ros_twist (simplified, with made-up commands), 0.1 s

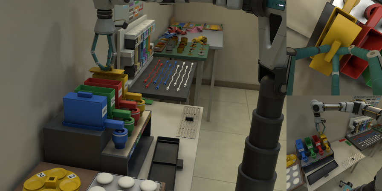R 647 -203 343, -2 -4 -100, 43 90 -4, 8, tips 0 -15 199, 5 7 198, -5 7 198. Base. Camera 765 1079 742, -20 -91 -37, -98 20 3

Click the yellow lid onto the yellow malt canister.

twist: {linear: {x: -0.021, y: -0.008, z: -0.001}, angular: {x: 0.03, y: 0.05, z: 0.04}}
gripper: {position: 0.000}
thumb: {thumb_x: 0.000, thumb_y: 0.000, thumb_z: 0.000}
index: {index_x: 0.000, index_y: 0.000, index_z: 0.000}
middle: {middle_x: 0.000, middle_y: 0.000, middle_z: 0.000}
cmd_vel: {linear: {x: 0.000, y: 0.000}, angular: {z: 0.00}}
